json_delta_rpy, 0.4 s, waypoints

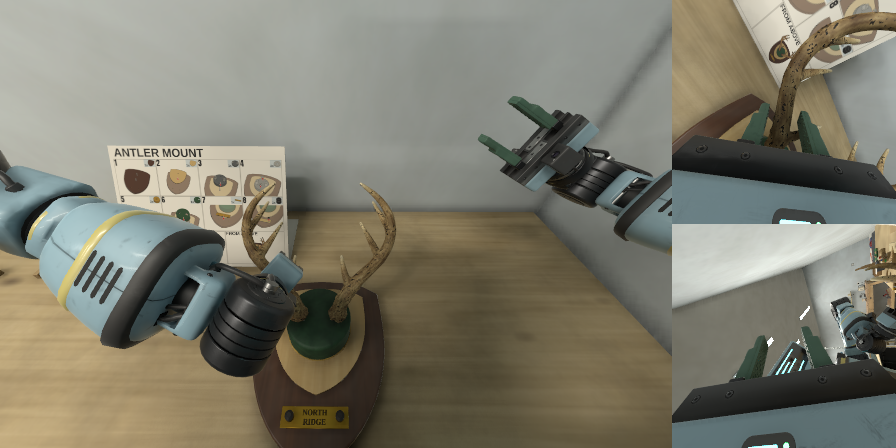R 540 -250 1239, 4 89 46, -14 46 -88, 48. L 443 115 995, 75 14 -65, 56 -66 50, 40. Base. Head 0 42. Camera 174 0 1367, 74 0 -67, 0 -100 0

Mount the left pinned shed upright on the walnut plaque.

{"right": {"position": {"x": -0.1, "y": 0.0, "z": 0.2}}, "left": {"position": {"x": -26.8, "y": -5.2, "z": 34.1}, "rotation": {"roll": 0.0, "pitch": 0.0, "yaw": -0.1}}}
